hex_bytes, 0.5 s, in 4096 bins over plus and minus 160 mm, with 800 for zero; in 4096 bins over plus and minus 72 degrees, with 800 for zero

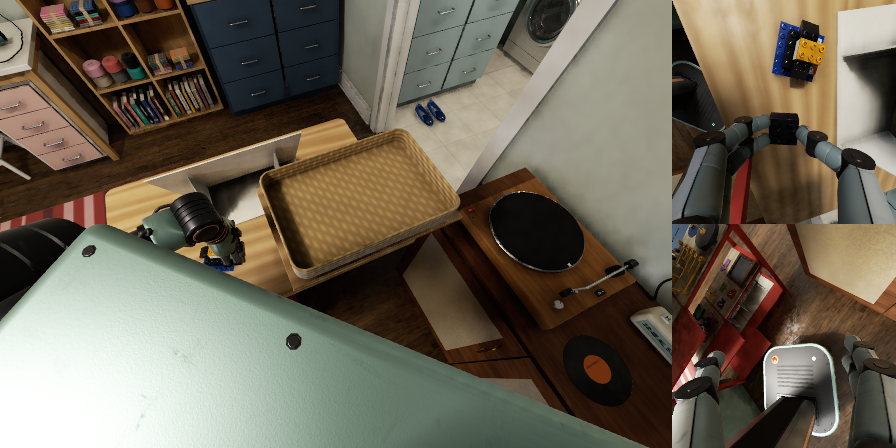R 207 904 -19, -14 81 57, 86 39 -34, 126, tips 0 -75 146, 12 74 147, -12 74 147. L -258 669 292, -3 98 19, -19 -19 96, 26, tips 0 21 145, 12 -22 146, -12 -22 146. Base. Camera 1669, 0 88 47, 100 0 0

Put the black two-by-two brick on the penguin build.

7FB7FF7FD800800800000800800800800800800800800800A46928A1F7157F933EEA1800800800800800800800800800800800800
